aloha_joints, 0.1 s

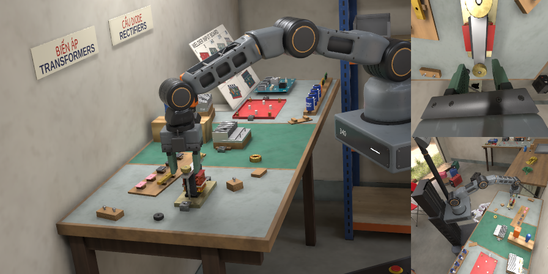R joints -6 63 47 0 69 -59, 680 64 103, 0 0 -100, -91 42 0, 48. Torso joints 501. Base. Camera 948 1360 644, -23 -91 -33, -95 28 -10
[-0.103, 1.103, 0.824, 0.001, 1.213, -1.030, 0.51, 0.501, 0.000, 0.000, 0.000]

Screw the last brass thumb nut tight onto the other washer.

[-0.106, 1.106, 0.819, -0.008, 1.218, -1.521, 0.20, 0.501, 0.000, 0.000, 0.001]
